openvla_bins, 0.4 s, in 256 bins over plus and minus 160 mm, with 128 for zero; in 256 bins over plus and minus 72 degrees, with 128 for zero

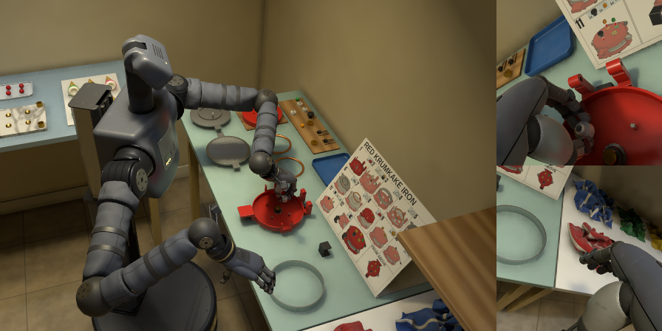R -4 296 1305, -4 75 66, 100 4 1, 96, tips 15 -12 123, 21 106 124, 4 106 125, -13 107 122, -28 104 102. L 125 111 1773, -4 75 66, -82 36 -45, 15, tips 15 -32 124, 24 -62 125, 5 -63 125, -10 -42 56, -22 -41 51. Base. Camera 1295, 4 -75 -66

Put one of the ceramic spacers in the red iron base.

128 128 128 128 128 128 255 128 128 128 128 128 128 128 128 128 128 128 128 128 128 128 127 133 133 128 128 128 0 128 128 128 128 128 128 128 128 128 128 128 128 128 128 128 128 128 128
